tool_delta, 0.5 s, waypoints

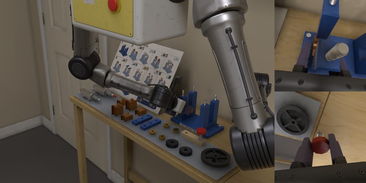R 348 529 872, 0 100 0, 95 0 -32, 34. L 201 602 1204, 63 55 55, 66 0 -75, 37. Base. Camera 668, 0 40 92, 100 -1 0

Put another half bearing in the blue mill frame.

R500500500500501499466 L499496438501500500500 B500500500
